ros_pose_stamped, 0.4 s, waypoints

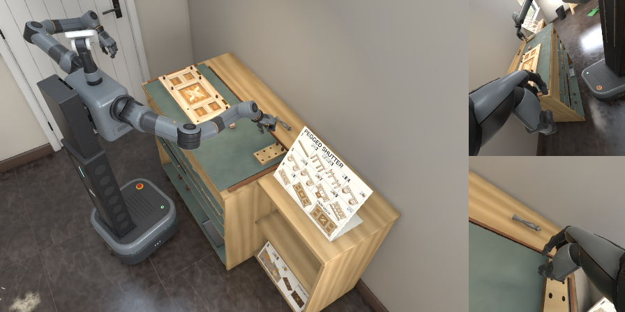R 589 -553 926, 1 -1 -100, 89 -46 1, 10, tips 16 28 124, 25 65 125, 6 44 75, -13 40 67. L 368 452 1004, 0 0 -100, -17 99 0, 20, tips 17 -21 107, 26 -72 109, 6 -44 75, -13 -40 67. Base. Camera -488 -1356 2294, 47 45 -76, 69 -73 0
right_pose: {position: {x: 0.5892, y: -0.5525, z: 0.9257}, orientation: {x: 0.854, y: 0.521, z: 0.001, w: 0.004}}
right_gripper: {position: 0.0100}
right_thumb: {thumb_x: 0.0165, thumb_y: 0.0278, thumb_z: 0.1238}
right_index: {index_x: 0.0251, index_y: 0.0650, index_z: 0.1252}
right_middle: {middle_x: 0.0056, middle_y: 0.0436, middle_z: 0.0746}
right_ring: {ring_x: -0.0131, ring_y: 0.0400, ring_z: 0.0667}
left_pose: {position: {x: 0.3679, y: 0.4522, z: 1.0045}, orientation: {x: -0.086, y: 0.996, z: -0.002, w: 0.001}}
left_gripper: {position: 0.0202}
left_thumb: {thumb_x: 0.0170, thumb_y: -0.0211, thumb_z: 0.1073}
left_index: {index_x: 0.0263, index_y: -0.0718, index_z: 0.1089}
left_middle: {middle_x: 0.0056, middle_y: -0.0440, middle_z: 0.0745}
left_ring: {ring_x: -0.0131, ring_y: -0.0402, ring_z: 0.0666}
base: {forward: 0.0000, left: 0.0000, turn_left: 0.000}

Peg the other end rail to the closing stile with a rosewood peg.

right_pose: {position: {x: 0.5973, y: -0.6271, z: 0.9258}, orientation: {x: 0.891, y: 0.453, z: -0.001, w: 0.006}}
right_gripper: {position: 0.0102}
right_thumb: {thumb_x: 0.0164, thumb_y: 0.0281, thumb_z: 0.1238}
right_index: {index_x: 0.0257, index_y: 0.0658, index_z: 0.1246}
right_middle: {middle_x: 0.0056, middle_y: 0.0436, middle_z: 0.0739}
right_ring: {ring_x: -0.0131, ring_y: 0.0400, ring_z: 0.0668}
left_pose: {position: {x: 0.3681, y: 0.4524, z: 1.0041}, orientation: {x: -0.086, y: 0.996, z: -0.002, w: 0.001}}
left_gripper: {position: 0.0201}
left_thumb: {thumb_x: 0.0170, thumb_y: -0.0214, thumb_z: 0.1072}
left_index: {index_x: 0.0258, index_y: -0.0710, index_z: 0.1088}
left_middle: {middle_x: 0.0056, middle_y: -0.0433, middle_z: 0.0744}
left_ring: {ring_x: -0.0131, ring_y: -0.0407, ring_z: 0.0666}
